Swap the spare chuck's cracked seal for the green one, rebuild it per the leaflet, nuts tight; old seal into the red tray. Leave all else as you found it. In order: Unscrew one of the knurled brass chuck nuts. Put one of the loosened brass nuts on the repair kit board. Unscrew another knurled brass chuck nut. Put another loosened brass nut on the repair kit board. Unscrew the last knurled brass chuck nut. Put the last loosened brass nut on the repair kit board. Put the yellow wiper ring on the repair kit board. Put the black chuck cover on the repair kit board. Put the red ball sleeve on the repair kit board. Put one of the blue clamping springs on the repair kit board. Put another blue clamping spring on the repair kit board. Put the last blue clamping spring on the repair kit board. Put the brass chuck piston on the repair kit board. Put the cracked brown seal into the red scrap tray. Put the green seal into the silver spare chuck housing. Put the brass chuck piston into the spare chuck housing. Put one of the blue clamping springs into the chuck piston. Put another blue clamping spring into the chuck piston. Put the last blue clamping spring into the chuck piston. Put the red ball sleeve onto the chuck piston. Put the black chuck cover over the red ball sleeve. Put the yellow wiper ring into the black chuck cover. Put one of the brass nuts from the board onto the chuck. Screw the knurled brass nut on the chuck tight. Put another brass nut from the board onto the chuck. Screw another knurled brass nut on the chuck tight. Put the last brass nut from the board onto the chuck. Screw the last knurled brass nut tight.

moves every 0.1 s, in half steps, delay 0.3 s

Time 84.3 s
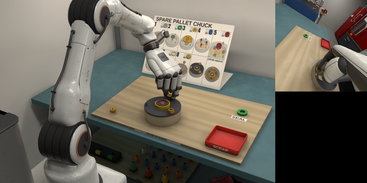C529 R523670551499600500566500425008t522546676i522587678m509564589r486561579l469559572e462565484

R499498497503434499500
R499498497503434499500
R499498497502440501500
R497498496502450501500
R497498496503462499500
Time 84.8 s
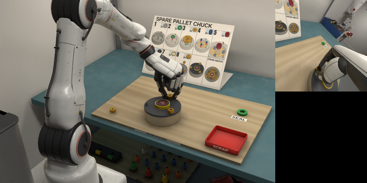C529 R524670550500600499598500480008t522546676i522587678m509564589r486561579l469559572e456556469

R497498496503474499500
R499498497502486501500
Rt498505498
hold
R498498499503500499500
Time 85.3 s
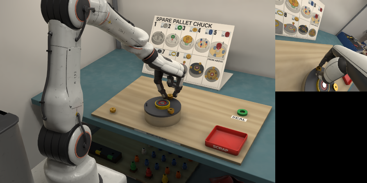C529 R524670550501600499597500523008t522546676i522587678m509564589r486561579l469559572e453552458

hold
hold
Rt500503500i500495499
Rt501500500i500499500
Rt500499500i500501500
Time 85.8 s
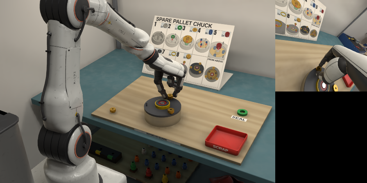C529 R524670550501600500597499526008t521546676i522587678m509564589r486561579l469559572e453552458

Rt500498500i500501500
Rt500498500i500502500
Rt500497500i500502500
Rt500493500i500508499m500499506r500497504l501498505
Ri499506499r500496505
Rm500498511r500497510l501498508
Rm500500506l501499506
R499494497500506500500m500502506r500500506l500500504
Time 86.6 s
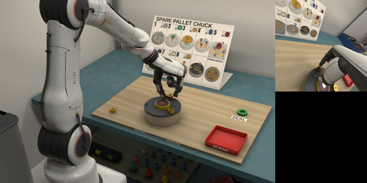C529 R524670550500600500597499525018t521540676i522594678m509563592r486559582l469558574e453552458

R499484497500518500500m500500503r500500503l500500502
R500480500500536500500m500500503r500500503l500500502
R500486500500554500500m499500503
R498494499499572502500t500499501m499500503r500500502l501500502
R498498499499590502500l501499501
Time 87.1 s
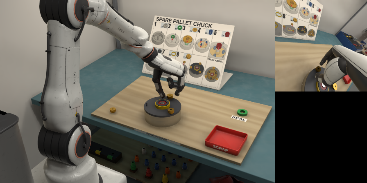C529 R524668550501600501599499516021t521537676i521597678m509562602r486557592l469556582e453552458

R498500499497600501500l501499501
R498502499497600501500m500500501
R497502501497602501500
R499502502497600501500
R500502500499602502500
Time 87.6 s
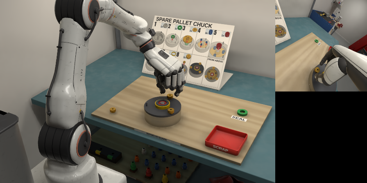C529 R523666550501600501581500442022t521536677i521597678m509562605r486557594l470555584e458558474

R501502498501600503500
R501502498501600503500
R500502500501602503500
R500502500501602503500
R503502499501602503500
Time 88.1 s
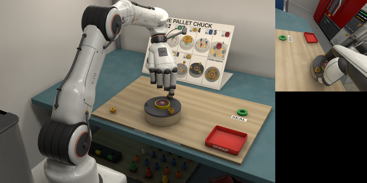C529 R523666551502600501500501400022t521536677i521597678m509562605r486557594l470555585e470574493

R504500497503594504500t501506500i500496501
R502498496504582502500i501490501
R500502496504562502500t501506499i501489500
R501514498504544502500t500505499i500493499
R501518498504526502500t500504500i500497500
